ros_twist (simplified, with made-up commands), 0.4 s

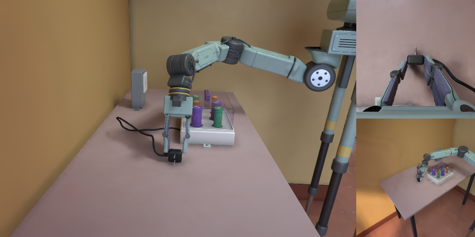R 642 509 38, -10 41 -91, 97 23 0, 39. Base. Camera 419 1182 395, 29 -89 -35, -95 -32 3

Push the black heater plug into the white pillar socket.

twist: {linear: {x: 0.015, y: 0.004, z: 0.074}, angular: {x: 0.03, y: 0.04, z: -0.04}}
gripper: {position: 0.026}
cmd_vel: {linear: {x: 0.000, y: 0.000}, angular: {z: 0.000}}
